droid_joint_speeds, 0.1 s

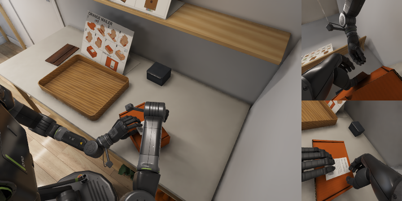R joints 74 22 -72 79 68 -69 8, 553 -30 144, -10 -10 -99, 68 72 -14, 20, tips 15 29 124, 21 65 125, 4 65 125, -13 65 122, -27 67 109. L joints 12 10 -55 96 -91 -57 95, 487 7 116, 93 3 -37, -37 -1 -93, 27, tips 15 -22 124, 21 -64 125, 4 -65 125, -12 -65 122, -27 -67 110. Torso joints 307. Base. Camera 308 -417 894, 31 54 -78, 87 -49 1

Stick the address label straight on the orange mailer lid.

[-0.02, -0.04, -0.01, -0.03, -0.02, 0.02, 0.01, 0.79, 0.000, 0.000, 0.000, 0.000, 0.000, 0.000, 0.000, 0.000, 0.000, 0.000, 0.000, 0.000, 0.000, 0.000, 0.000, 0.00, 0.00, 0.00, 0.00, 0.00, 0.00, 0.00, 0.74, 0.000, -0.011, -0.001, 0.000, 0.000, 0.000, 0.000, 0.000, 0.000, 0.000, 0.000, 0.000, 0.000, 0.000, 0.000, 0.000, 0.000, 0.000, 0.00]
